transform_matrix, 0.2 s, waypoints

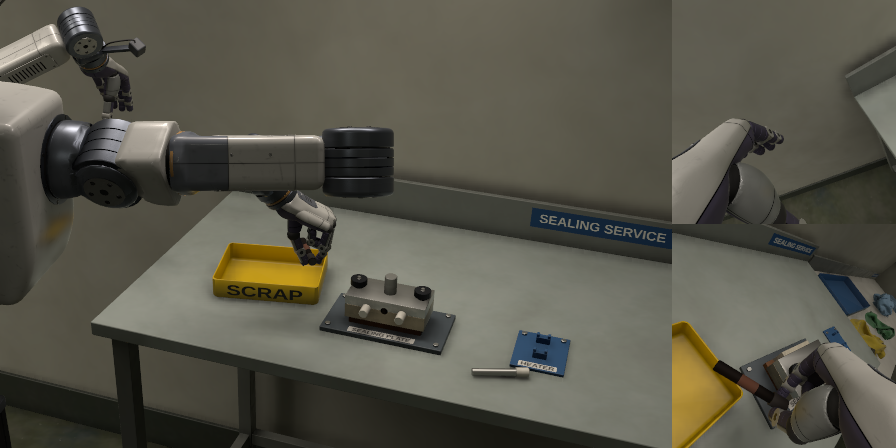R 347 -458 118, -1 0 -100, 35 -94 0, 2, tips 15 35 124, 16 59 125, 7 45 62, -10 43 56, -22 42 51. L 625 -9 252, 0 0 -100, -100 0 0, 96, tips 15 12 123, 21 -106 124, 4 -106 125, -13 -107 122, -28 -104 102. Base. Camera -1049 -684 888, 89 12 -45, 14 -99 3
right matrix: 0.936 0.351 -0.007 0.347 0.351 -0.936 0.001 -0.458 -0.006 -0.003 -1.000 0.118; gripper: 0.002; thumb: 0.015 0.035 0.124; index: 0.016 0.059 0.125; middle: 0.007 0.045 0.062; ring: -0.010 0.043 0.056; little: -0.022 0.042 0.051
left matrix: 0.001 -1.000 0.000 0.625 -1.000 -0.001 0.001 -0.009 -0.001 0.000 -1.000 0.252; gripper: 0.096; thumb: 0.015 0.012 0.123; index: 0.021 -0.106 0.124; middle: 0.004 -0.106 0.125; ring: -0.013 -0.107 0.122; little: -0.028 -0.104 0.102
base: 0.000 0.000 0.000

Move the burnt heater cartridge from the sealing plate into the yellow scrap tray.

right matrix: 0.870 0.493 0.000 0.392 0.493 -0.870 -0.005 -0.425 -0.002 0.004 -1.000 0.112; gripper: 0.000; thumb: 0.018 0.061 0.113; index: 0.021 0.034 0.113
left matrix: 0.001 -1.000 0.000 0.625 -1.000 -0.001 0.000 -0.010 0.000 0.000 -1.000 0.251
